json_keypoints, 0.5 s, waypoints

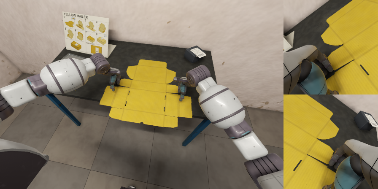R 665 -141 822, -23 0 -97, 97 1 -23, 60, tips 21 18 153, 30 98 154, 6 99 154. L 655 309 821, -23 0 -97, -97 0 23, 56, tips 21 -19 153, 30 -96 155, 6 -96 154. Base. Head 11 54. Camera 127 14 1518, 57 12 -81, 20 -98 0
{"right": {"points": [693.2, -140.7, 938.9, 626.3, -141.1, 831.6, 704.0, -140.4, 812.9], "thumb": [21.5, 18.0, 153.4], "index": [29.5, 98.1, 154.5], "middle": [5.9, 98.6, 154.5]}, "left": {"points": [682.6, 309.2, 938.2, 617.6, 308.8, 830.3, 692.0, 308.7, 812.6], "thumb": [20.8, -19.2, 152.7], "index": [29.6, -95.5, 154.5], "middle": [6.0, -96.5, 154.2]}, "base": [0.0, 0.0, 0.000], "head": [0.200, 0.950]}

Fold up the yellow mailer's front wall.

{"right": {"points": [684.6, -88.5, 963.4, 618.5, -106.8, 854.0, 707.2, -77.0, 836.8], "thumb": [21.5, 10.8, 153.4], "index": [30.1, 106.0, 154.5], "middle": [5.9, 104.6, 154.5]}, "left": {"points": [566.4, 254.2, 963.8, 535.8, 252.9, 841.6, 612.0, 245.1, 846.7], "thumb": [21.3, -20.2, 152.9], "index": [29.4, -96.2, 154.6], "middle": [6.0, -95.8, 154.3]}, "base": [0.2, 0.0, 0.000]}
